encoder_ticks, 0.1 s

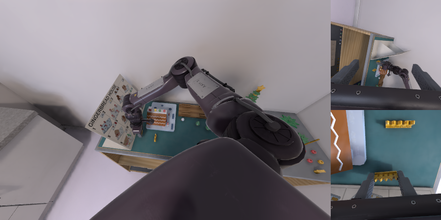R joints 85 24 -119 84 -58 -2 99, 480 -124 42, 0 0 -100, -79 61 0, 47. L joints 105 146 -87 122 -72 47 137, 263 440 364, 66 -56 -50, 45 -23 86, 110. Torso joints 863. Base. Head -38 52. Camera 113 -44 717, 48 -38 -79, -61 -79 0
3011,2322,689,3007,1389,2025,3171,47,3244,3709,1059,3439,1230,2587,3611,110,863,0,0,2048,1617,2640

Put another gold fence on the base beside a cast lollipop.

3076,2349,674,3073,1376,2050,3137,37,3244,3708,1070,3441,1227,2591,3617,110,859,0,0,2048,1617,2640
